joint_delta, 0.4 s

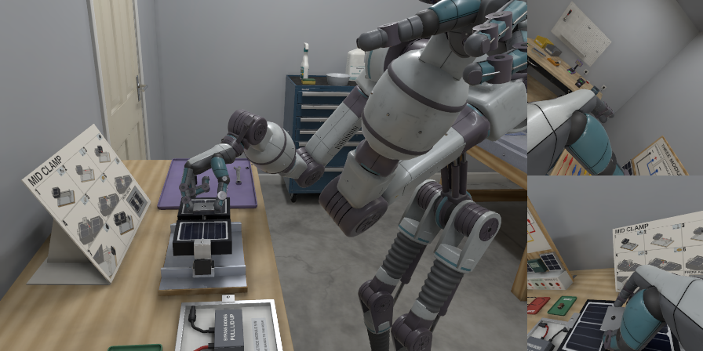R joints 42 19 -25 113 24 -72 70, 733 -4 160, 20 68 -71, 96 -29 -1, 27, tips 21 25 153, 22 90 155, 9 55 79. L joints 71 -4 30 130 -28 -89 57, 637 527 579, 97 7 -24, 7 -100 -1, 119, tips 21 14 152, 30 -130 154, 6 -130 154. Torso joints 528. Base. Camera 941 859 612, -36 -85 -39, -93 38 3

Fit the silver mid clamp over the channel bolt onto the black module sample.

R493500500498497512498484t501513498i502488498m500500500 Lt500500500i500500500m500500500 B500500500
